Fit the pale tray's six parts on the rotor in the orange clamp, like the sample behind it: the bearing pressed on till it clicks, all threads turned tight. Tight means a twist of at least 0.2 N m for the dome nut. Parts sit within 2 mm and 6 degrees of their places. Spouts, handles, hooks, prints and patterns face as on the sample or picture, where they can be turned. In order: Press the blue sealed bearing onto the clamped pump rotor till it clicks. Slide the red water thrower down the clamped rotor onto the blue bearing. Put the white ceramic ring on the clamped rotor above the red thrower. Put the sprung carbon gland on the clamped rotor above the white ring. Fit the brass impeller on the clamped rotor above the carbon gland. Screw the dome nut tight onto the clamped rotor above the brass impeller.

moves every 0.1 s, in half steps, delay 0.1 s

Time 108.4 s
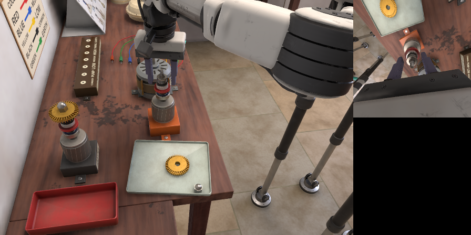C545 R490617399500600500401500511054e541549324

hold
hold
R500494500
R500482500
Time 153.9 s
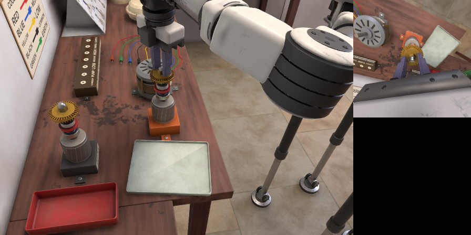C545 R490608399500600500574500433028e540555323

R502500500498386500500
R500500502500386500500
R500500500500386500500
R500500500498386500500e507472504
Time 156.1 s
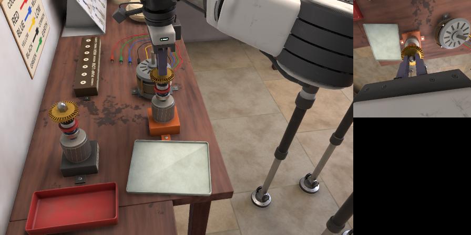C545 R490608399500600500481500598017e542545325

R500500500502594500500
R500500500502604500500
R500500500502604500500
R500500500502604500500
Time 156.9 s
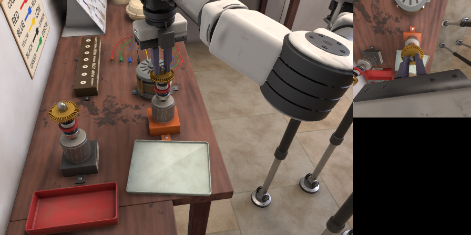C545 R490608399500600499595501532017e540556323

R500500500502604500500
R500500500502606500500
R500500500501606498500
R500500500500604498500e498502500
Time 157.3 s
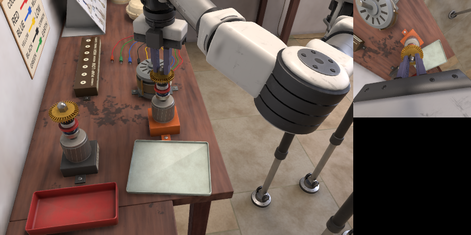C545 R490608399500600500590500457017e539561323

R500500500500604500500e500490502
R500500500500606500500
R500500500500606500500
R500500500500606500500
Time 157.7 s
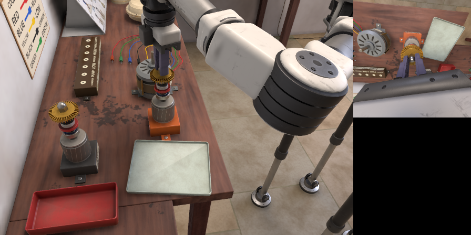C545 R490608399500600500535500406017e538562323

R500500500502604500500e502486501
R500500500502604500500
R500500500500606500500
R500500500500606500500
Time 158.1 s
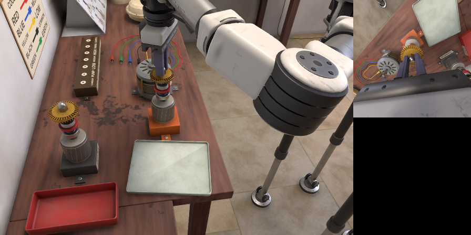C545 R490609399500600500461500408017e538562323

R500500500500582500500
R500500500500542500500
hold
hold
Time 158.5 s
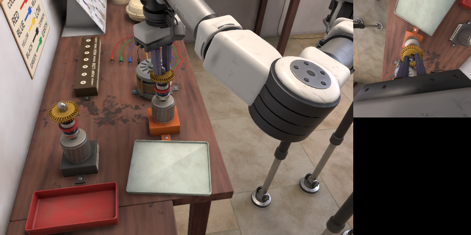C545 R490609399500600500423500436017e538565323

R500500500500500500511
hold
hold
hold
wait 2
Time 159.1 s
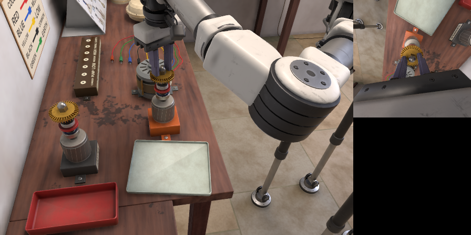C545 R490609399500600500423500436028e538566323

R500500500500492500500
R500500500500452500500
R500500500500410500500
R500500500500390500500
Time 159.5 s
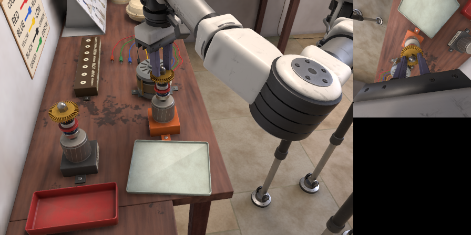C545 R490609399500600500439500420028e538565323

R500500500500386500500
R500500500500386500500
R500500500500386500500
R500500500500384500500
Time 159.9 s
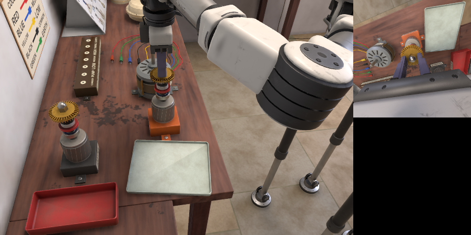C545 R490609399500600500517500402028e539560323

R500500500500384498500
R500498500500386498500
R500500500498386500500
R500500500498386500500
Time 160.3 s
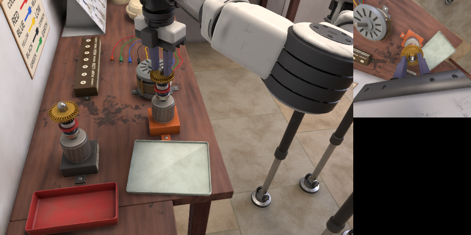C545 R490608399500600500585500447028e540553323

R500500500500384500500
R500500500500384500500
R500500500498386500500e506472507
R500500500498386500500e502496500
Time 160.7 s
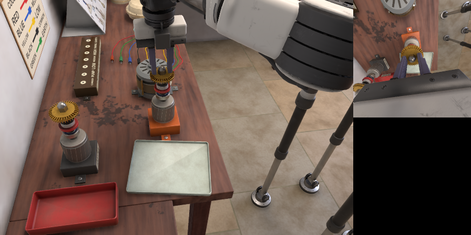C545 R490608399500600500596500528028e542546324

R500500500500386500500
R500500500500384500500e500506498
R500500500498384500500e500504498
R500500500498386500500e500498500
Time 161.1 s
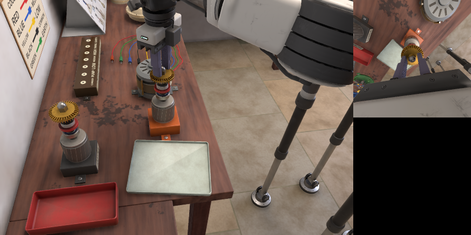C545 R490608399500600500543500590028e542545325

R500500500498394500500e500504498
R500500500500432500500
R500500500500474500500
R500500500
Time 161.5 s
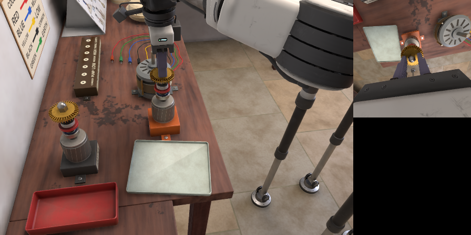C545 R490608399500600500484500599028e542546324

hold
R500500500500500500500
hold
R500500500500500500472
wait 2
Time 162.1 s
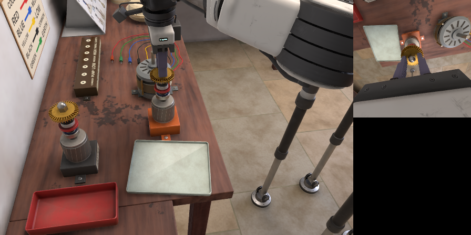C545 R490608399500600500483500599028e542545325

hold
hold
hold
R500500500500522500500
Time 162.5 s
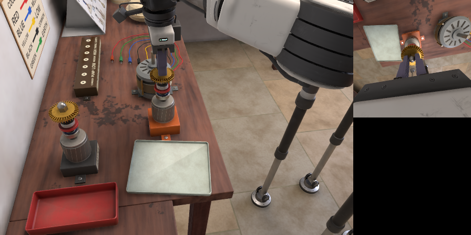C545 R490608399500600500483500599017e542545325

R500500500500558500500
R500500500502586500500
R500500500502596500500
R500500500502598500500
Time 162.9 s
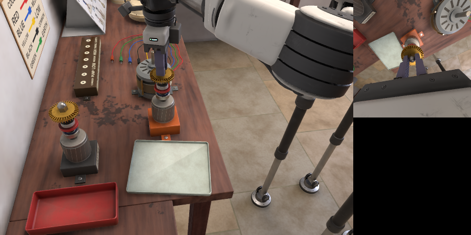C545 R490608399500600500528500596017e541548324

R500500500502598500500
R500500500502596500500
R500500500502596500500
R500500500500598500500
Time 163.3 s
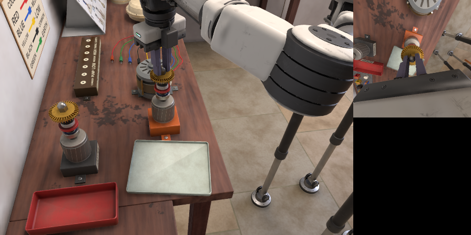C545 R490609399500600500583500556017e540554323

R500500500500602500500e490534500
R500500500502602500500
R500500500502600500500
R500500500500578500500
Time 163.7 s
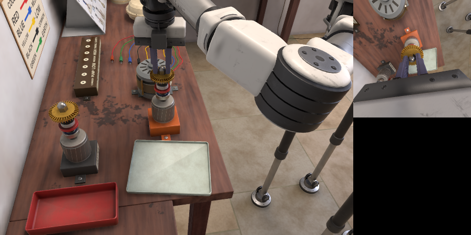C545 R490609399500600500599500488020e539561323

R500500500500540500500
R500500500500512500500
hold
hold
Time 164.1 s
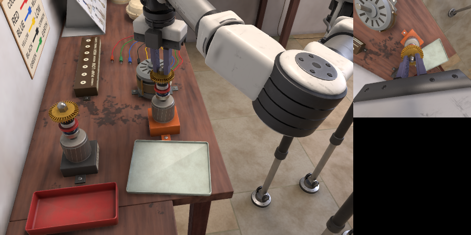C545 R490609399500600500592500461018e538563323

R500500500500498500540
R500500500500498500540
R500500500500498500540
R500500500500498500540
R500500500500498500528
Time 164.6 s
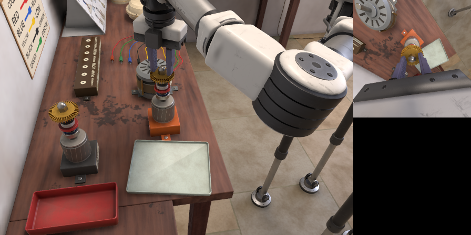C545 R490609399500600500592500462039e538563323

hold
hold
hold
R500492500
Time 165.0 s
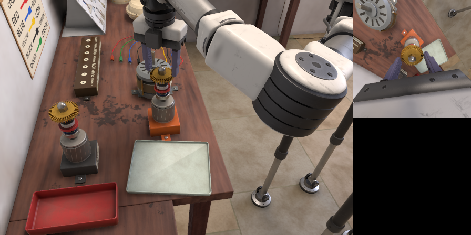C545 R490609399500600500593500462060e538563323

R500480500
R500458500
R500434500e510434508
R500420500e513422511
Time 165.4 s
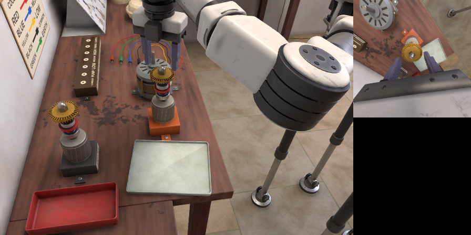C545 R490602399500600500593500462060e538560323

R500424500e509442512
R500442500
R500462500
R500478500
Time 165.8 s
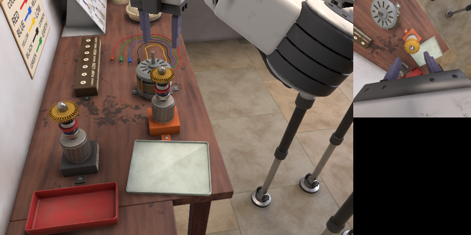C545 R490588399500600500593500462060e541548325

hold
hold
hold
hold
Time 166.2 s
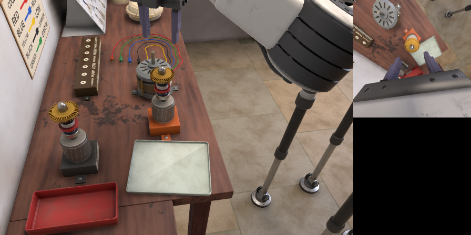C545 R490586399500600500593500462060e541547325

hold
hold
hold
hold
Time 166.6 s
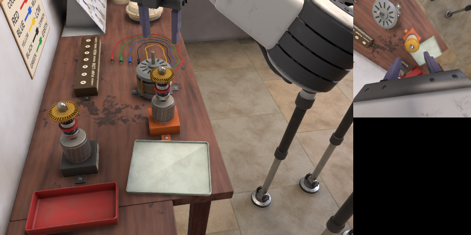C545 R490586399500600500593500462060e541547325

hold
hold
hold
hold
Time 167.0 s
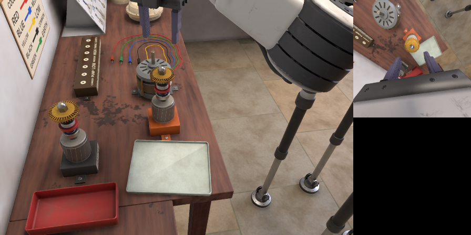C545 R490586399500600500593500462060e541547325

done
